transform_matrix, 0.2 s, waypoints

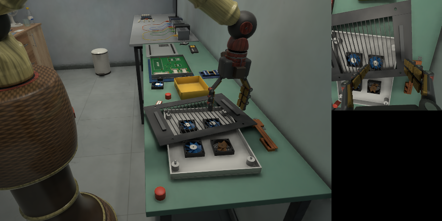R 683 -379 81, -6 1 -100, 96 -29 -6, 109. Camera 165 -875 493, 41 75 -52, 87 -49 -3
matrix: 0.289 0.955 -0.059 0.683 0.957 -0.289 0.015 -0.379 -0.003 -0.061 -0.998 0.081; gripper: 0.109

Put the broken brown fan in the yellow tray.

matrix: 0.355 0.934 -0.035 0.641 0.935 -0.355 0.010 -0.421 -0.003 -0.036 -0.999 0.081; gripper: 0.080
